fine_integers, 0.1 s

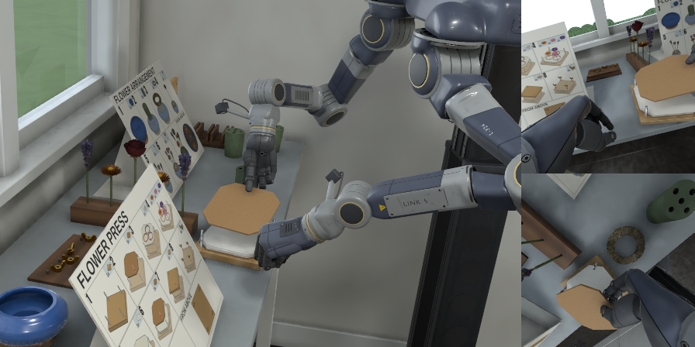R 395 -7 117, 14 90 -42, -6 -42 -91, 0, tips 14 37 123, 23 53 125, 6 52 125, -10 43 56, -22 42 51. L 360 234 72, 4 -40 -91, -100 6 -7, 0, tips 14 -38 125, 16 -55 126, 6 -43 74, -10 -40 66, -22 -39 60. Base. Camera 534 1426 730, -10 -92 -37, -99 8 9
39528,-673,11682,-20027,1493,-966,1,1435,3714,12342,2302,5279,12465,554,5151,12479,-1012,4304,5586,-2205,4207,5077,35971,23419,7228,19373,-20918,4789,0,1445,-3796,12484,1606,-5532,12573,609,-4319,7395,-998,-4010,6590,-2166,-3922,5974,0,0,0

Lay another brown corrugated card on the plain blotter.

39916,-777,10744,-20006,971,-1153,0,1379,4610,12046,2245,4987,12359,589,4768,12297,-1023,4328,5576,-2168,4207,5068,35975,23417,7226,19376,-20922,4783,0,1457,-3775,12465,1544,-5537,12568,608,-4314,7399,-1003,-4009,6594,-2144,-3924,5985,-9,-9,-4
